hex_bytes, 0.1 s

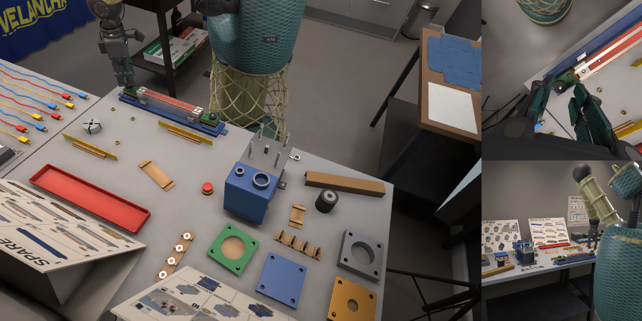R -341 573 792, 0 100 0, 24 0 -97, 38. Base. Camera 668, 6 78 62, 100 -8 0

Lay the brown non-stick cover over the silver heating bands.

8398B66FE7FF80173D818800800800
